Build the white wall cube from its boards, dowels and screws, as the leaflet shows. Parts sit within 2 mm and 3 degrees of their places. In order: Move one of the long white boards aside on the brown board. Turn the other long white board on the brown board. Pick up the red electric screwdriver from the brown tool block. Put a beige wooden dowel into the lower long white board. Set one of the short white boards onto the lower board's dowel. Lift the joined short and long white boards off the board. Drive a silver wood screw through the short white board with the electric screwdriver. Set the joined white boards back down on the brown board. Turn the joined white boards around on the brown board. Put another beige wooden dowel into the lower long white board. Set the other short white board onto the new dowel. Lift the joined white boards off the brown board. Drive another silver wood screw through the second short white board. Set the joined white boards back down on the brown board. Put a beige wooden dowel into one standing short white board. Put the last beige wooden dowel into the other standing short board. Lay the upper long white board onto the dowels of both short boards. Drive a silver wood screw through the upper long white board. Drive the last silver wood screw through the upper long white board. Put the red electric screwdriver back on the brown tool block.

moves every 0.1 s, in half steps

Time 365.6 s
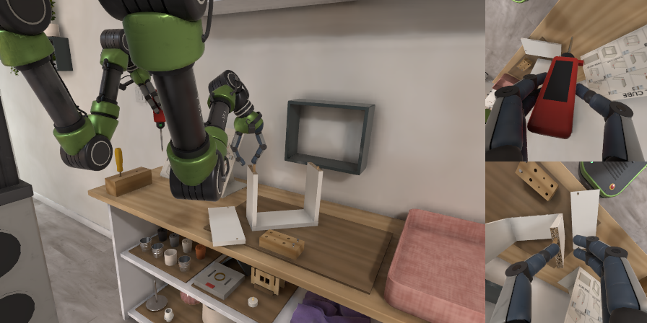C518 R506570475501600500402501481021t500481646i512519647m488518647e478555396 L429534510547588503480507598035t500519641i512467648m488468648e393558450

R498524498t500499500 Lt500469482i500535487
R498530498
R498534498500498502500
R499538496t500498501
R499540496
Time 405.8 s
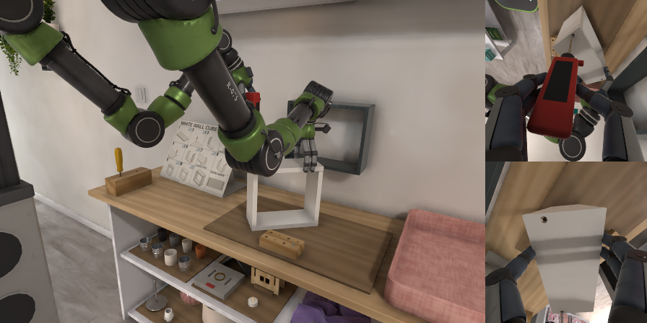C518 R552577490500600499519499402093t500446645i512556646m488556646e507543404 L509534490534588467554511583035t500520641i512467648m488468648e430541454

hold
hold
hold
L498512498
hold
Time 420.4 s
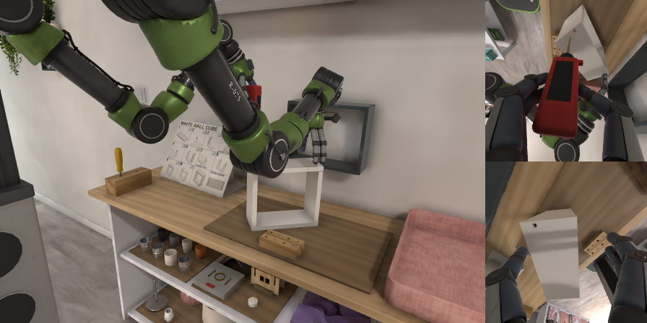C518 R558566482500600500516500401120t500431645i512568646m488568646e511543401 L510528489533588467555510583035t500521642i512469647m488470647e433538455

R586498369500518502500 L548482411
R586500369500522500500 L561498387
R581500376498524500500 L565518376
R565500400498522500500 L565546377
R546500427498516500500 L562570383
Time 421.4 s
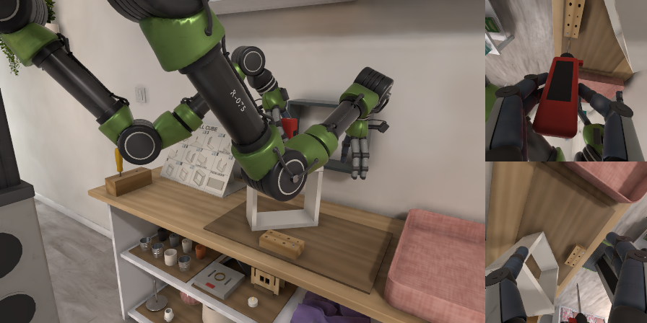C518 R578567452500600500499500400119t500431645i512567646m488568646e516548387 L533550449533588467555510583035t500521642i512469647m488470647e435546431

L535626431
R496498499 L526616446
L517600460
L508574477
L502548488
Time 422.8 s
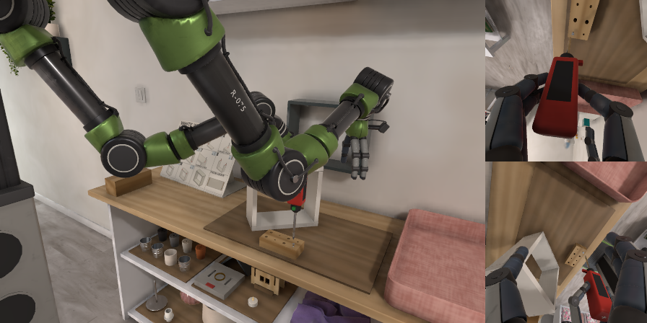C518 R578567452500600500498500400119t500431645i512567646m488568646e516548387 L539576438534588467555510583035t500521642i512469647m488470647e430551425

Lt500468483i500532489m500531489
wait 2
L494504499504500499500
L494512499507500497500
L494518497507500497500
L494516497505500497500
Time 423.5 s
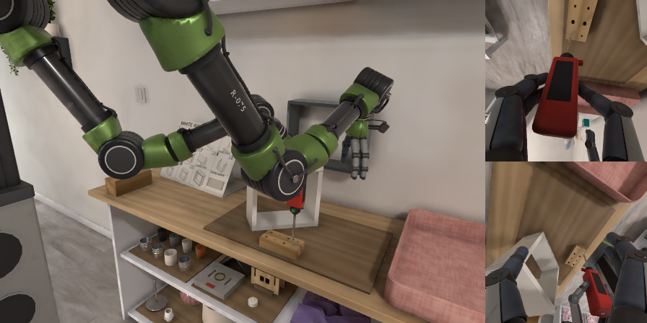C518 R578567452500600500498500400119t500431645i512567646m488567646e516548387 L539578438535589470555507583035t500521642i512469647m488470647e428552424

L496512497
L496504499
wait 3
L496498499
L498500500
L498504500t500467482
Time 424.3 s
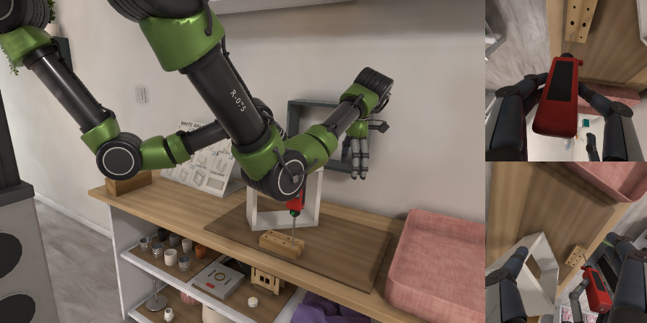C518 R578567452500600500498500400119t500431645i512567646m488568646e516548387 L539580437535589471555506583035t500521642i512469647m488470647e427553424

L498506500
L496506499
L496506499
hold
hold
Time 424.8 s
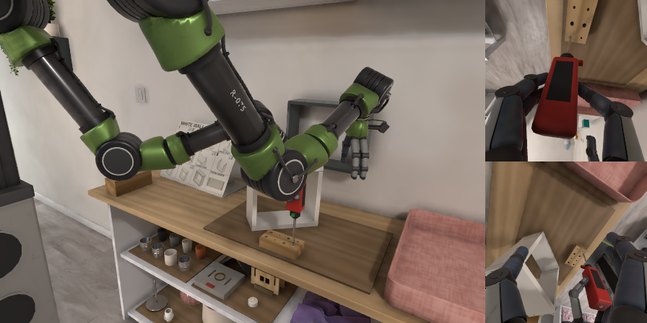C518 R578567452500600500498500400119t500431645i512567646m488567646e516548387 L539581437535589470555506583035t500521642i512469647m488470647e427553424

R498498500
hold
hold
L496494499
L496488499
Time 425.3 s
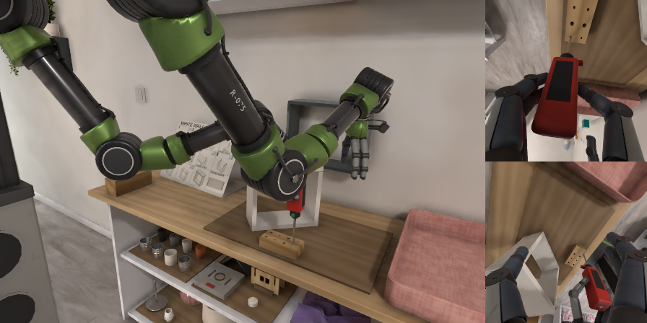C518 R578567452500600500498500400119t500431645i512567646m488567646e516548387 L539581438535589470555506583035t500521642i512469647m488470647e427553424

L496476499
L498462498
L498450498
L498444500
L501440506
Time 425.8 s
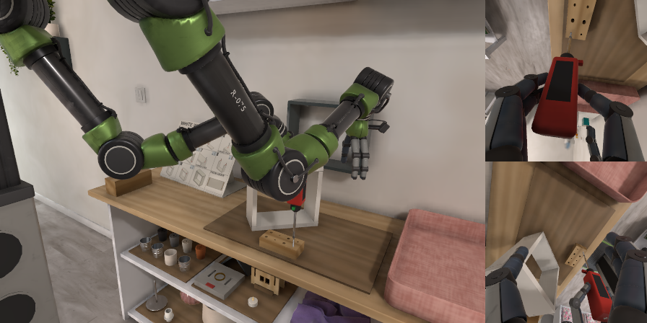C518 R579567452500600500498500400119t500431645i512567646m488567646e516548387 L539575437535589471555506583035t500521642i512469647m488470647e429552424

L504442513
L507450518
L509462518
L504476513
hold
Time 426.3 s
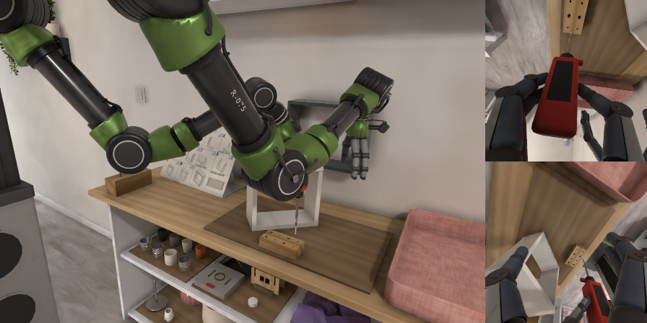C518 R579567452500600500498500400119t500431645i512567646m488568646e516548387 L541567440535589471555506583035t500521642i512469647m488470647e433549426

L498492502
hold
hold
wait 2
Rt500509500i500491500m500491500 L499482506500496500500
Rt500513500i500488500m500488500 L501464516502490500500
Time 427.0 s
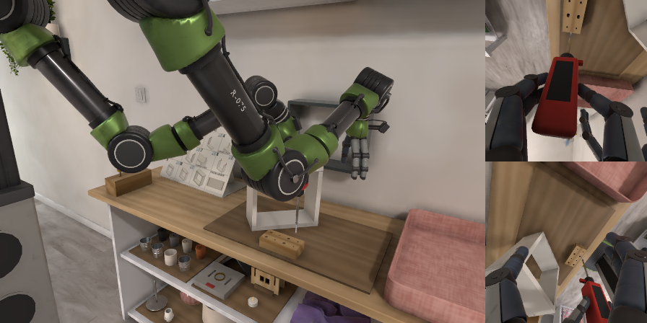C518 R579567452500600500498500400115t500433645i512565647m488565647e516548387 L541566441535589471555506583035t500521642i512469647m488470647e433549426

Rt500512500i500488500m500488500 L508430534502480502500
Rt500512500i500488500m500488500 L514404549502470502500
Rt500512500i500488500m500488500 L519380564502462502500
Rt500512500i500488500m500488500 L523372575501458504500
Rt500512500i500488500m500488500 L526368584502454502500
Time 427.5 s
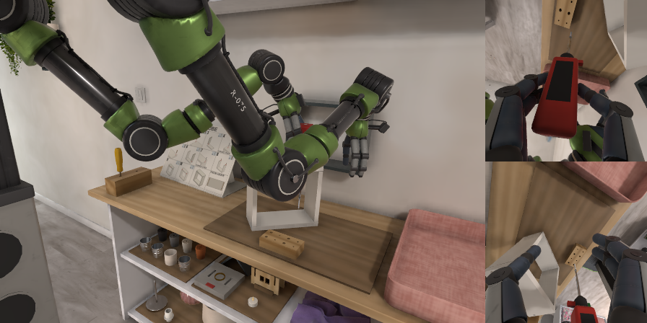C518 R579567452500600500498500400075t500454645i512546646m488546646e516548387 L544548451539590479538506592035t500521642i512469647m488470647e443541429

R494498499t500512500i500488500m500488500 L527370590502452502500
R488500500508498501500t500504500i500496500m500496500 L529376597502452500500
R477502502520496504500t500516497i500487498m500487498 L532384605500452500500
R460510505540494505500t500503500i500498500m500498500 L534400616500452498500
R445516511557492508500t500516496i500488498m500488498 L537416624500454498500t500467481i500532490m500531490
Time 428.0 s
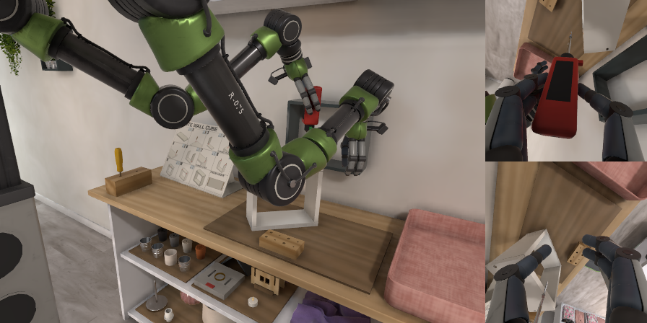C518 R576567453498600508499508400044t500470644i512531646m488532646e514550384 L552525471543590492506506600035t500521642i512469647m488470647e457522437

R430520514573490511500t500496501i500502501m500501501 L539442631501458496500
R422522514581490513500m500502501 L539466633501464496500
R418524516585490511500 L533496620501474496500
R418526516587490512500 L527518598501482496500
R418526518590492510500 L515526564
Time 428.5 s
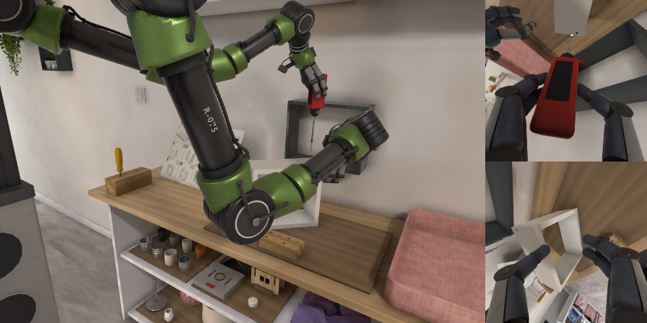C518 R562572457489581557504558418049t500466645i512533647m488533647e497561368 L560520496545589502483506598035t500520642i512468648m488469648e463502448

R418528518590492510500 L508524534
R420528518590494508500 L500516512500498498500
R420530518588496508500
R423528519586498507500
R428528518582500507500 L496498499
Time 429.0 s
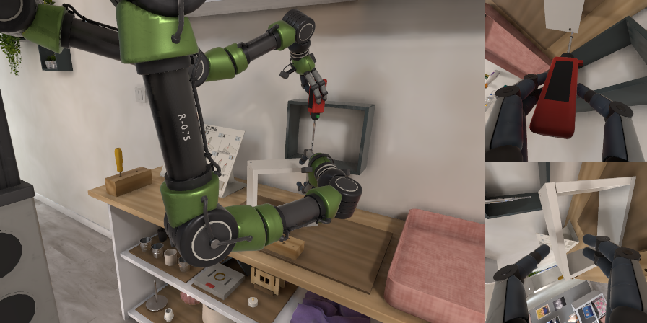C518 R545576462481534592503594465050t500466645i512533647m488533647e483565360 L561523500545589504480506598035t500520642i512468648m488469648e463501450

R443522514566500506500
R459516511550502503500
R477506506
R486502501514500501500
hold
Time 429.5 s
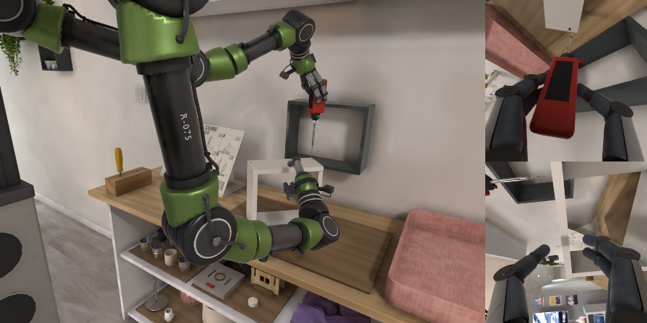C518 R538579465482502598500600498050t500466645i512533647m488533647e483565361 L561523501545589504480506598035t500520642i512468648m488469648e463501449

hold
hold
hold
hold
R494498511t500504500i500496500m500496500
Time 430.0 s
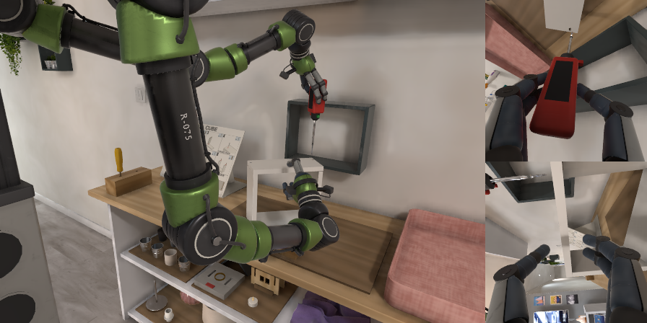C518 R538579465481502598500600498050t500466645i512533647m488533647e483565361 L561523500545589504480506598035t500520642i512468648m488469648e463501449

R491498525502500500500t500505500i500495500m500495500
R488498543i500495500m500495500
R486496556504500501500t500501500i500499500m500499500
R485496560t500508498i500494498m500493498
R486498556t500503500i500497500m500497500
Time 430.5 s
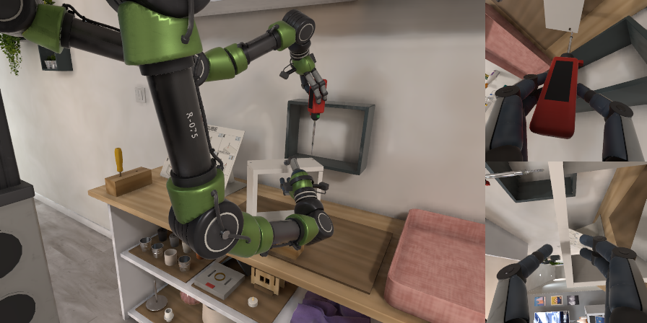C518 R536579473481500598500600500039t500472645i512528646m488527646e486564365 L561523500545589504480506598035t500520642i512468648m488469648e463501449

R488496543t500507499i500494499m500494499
R489498528t500498501i500500501m500501501
R493496515
R495498507t500497501
hold
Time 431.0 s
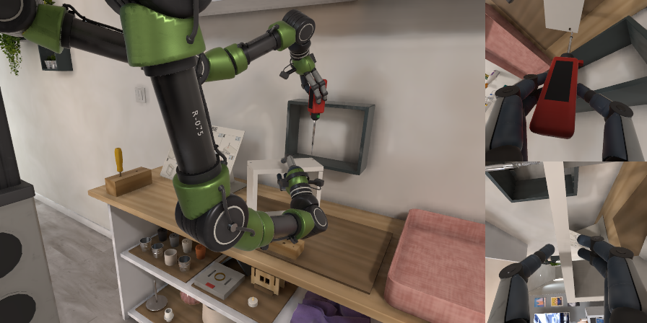C518 R535579479481500598500600500035t500473645i512525647m488525647e487563368 L561523500545589504480506598035t500520642i512468648m488469648e463501449

hold
hold
Rt500504500i500496500m500495500
Rt500505500i500495500
Rt500505500i500495500m500494500
Rt500505500i500495500m500494500
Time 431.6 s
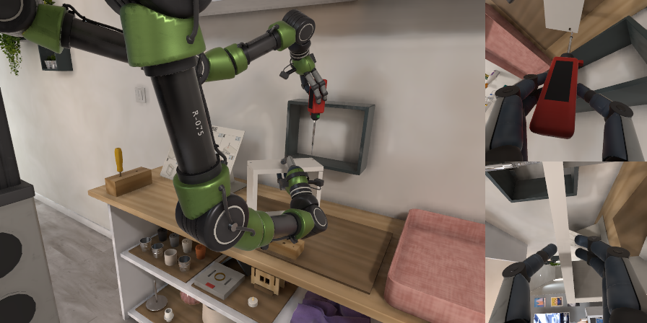C518 R535579479481500598500600500025t500478646i512521647m488520647e487563368 L561523500545589504480506598035t500520642i512468648m488469648e463501449

Rt500505500i500495500m500495500
Rt500505500i500495500m500494500
Rt500505500i500495500m500494500
Rt500505500i500495500m500494500
Rt500503500i500495500m500494500
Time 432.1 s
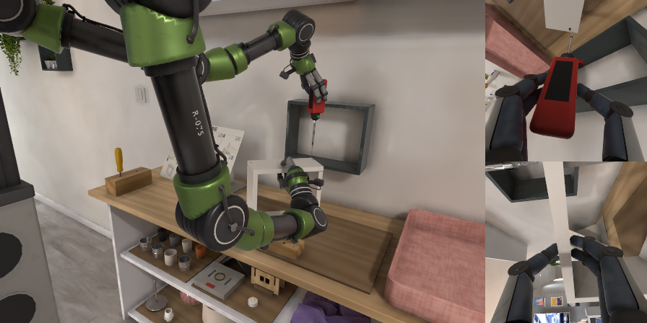C518 R535579479481500598500600500012t500484646i512514647m488513647e487563368 L561523500545589504480506598035t500520642i512468648m488469648e463501449

Rt500500499i500495500m500499500
Rt500508497i500495498m500493497
Rt500522490i500485493m500483492
Rt500533481i500477487m500474486
Rt500534478i500474486m500472485
Ri500474486m500472485
Rt500533479
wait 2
L496498497
L497502495498500500500
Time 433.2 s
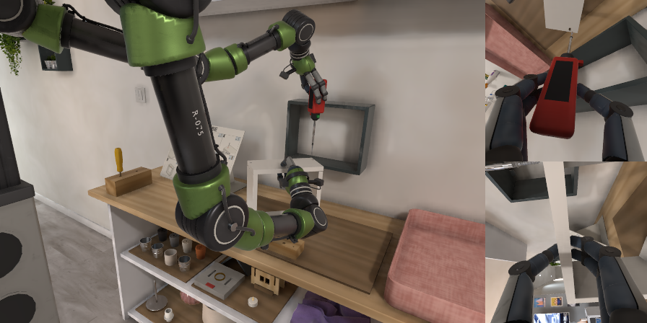C518 R535579479481500598500600500008t500487645i512512646m488512647e487563368 L561523500546589504480506598035t500520642i512468648m488469648e463501449

L495506493
L496510491496500499500
L495510493
L497512495
L496510497
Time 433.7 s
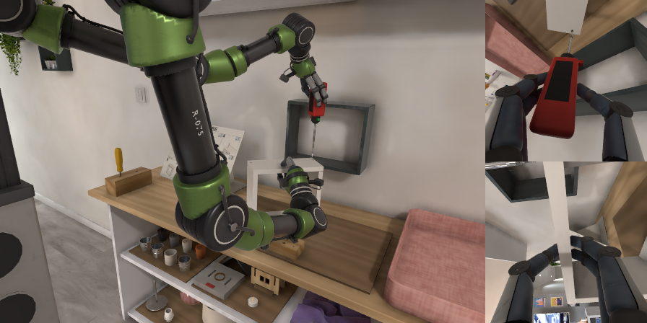C518 R535579479481500598500600500008t500487645i512512646m488512647e487563368 L562526499546589502480508598035t500520642i512468648m488469648e463502449

L494510497
L494510499
L494510499
L496510499
L496510499
